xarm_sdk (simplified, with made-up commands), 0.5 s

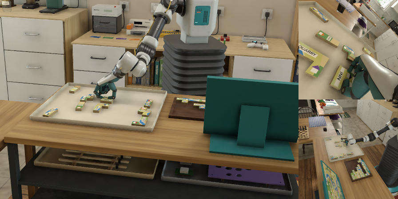R 461 -581 8, 0 0 -100, -42 -91 0, 12, tips 17 27 107, 18 65 108, 7 44 66, -10 40 59, -21 40 54. Base. Camera 2311 -775 708, -91 20 -35, 20 98 3
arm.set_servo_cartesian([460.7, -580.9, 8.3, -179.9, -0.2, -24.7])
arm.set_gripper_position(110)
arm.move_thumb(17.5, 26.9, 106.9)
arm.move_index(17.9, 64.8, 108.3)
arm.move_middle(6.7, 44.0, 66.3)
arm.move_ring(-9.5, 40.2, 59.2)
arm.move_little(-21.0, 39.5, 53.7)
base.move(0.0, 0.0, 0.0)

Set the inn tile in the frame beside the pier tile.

arm.set_servo_cartesian([460.3, -576.6, 35.0, -179.9, -0.1, -22.7])
arm.set_gripper_position(0)
arm.move_thumb(18.2, 36.1, 103.1)
arm.move_index(19.7, 53.5, 103.2)
arm.move_middle(6.7, 45.1, 62.8)
arm.move_ring(-10.4, 41.9, 56.5)
arm.move_little(-21.0, 40.5, 51.7)
